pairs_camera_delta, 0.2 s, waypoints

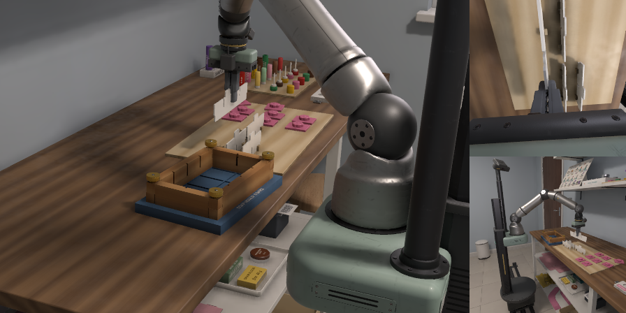R -8 -148 1814, -4 93 36, 93 16 -32, 2. Base. Camera 639, 4 -93 -36

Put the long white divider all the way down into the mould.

position x=-14 y=+23 z=-145 rotation rx=-0.1 ry=+0.2 rz=+0.0 grip=-2
